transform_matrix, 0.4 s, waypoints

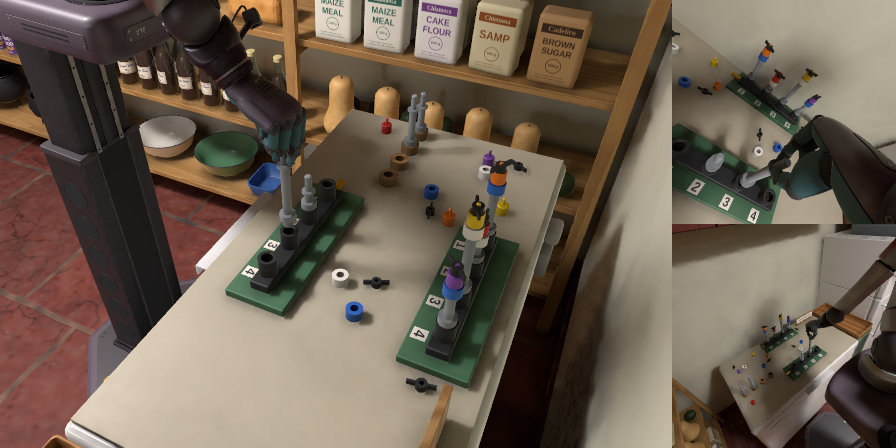R 446 -73 230, 3 1 -100, 100 5 3, 1, tips 16 34 124, 16 56 126, 6 45 63, -10 43 56, -22 42 51. Base. Camera 870 -681 739, -36 66 -66, 88 48 0
matrix: -0.052 0.998 0.029 0.446 0.999 0.052 0.008 -0.073 0.006 0.029 -1.000 0.230; gripper: 0.001; thumb: 0.016 0.034 0.124; index: 0.016 0.056 0.126; middle: 0.006 0.045 0.063; ring: -0.010 0.043 0.056; little: -0.022 0.042 0.051
base: 0.000 0.000 0.000

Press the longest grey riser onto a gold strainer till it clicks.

matrix: -0.051 0.998 0.031 0.445 0.999 0.051 0.004 -0.073 0.002 0.031 -1.000 0.225; gripper: 0.000; thumb: 0.017 0.044 0.121; index: 0.018 0.046 0.122; ring: -0.010 0.044 0.056; little: -0.021 0.041 0.051
base: -0.001 0.000 0.000
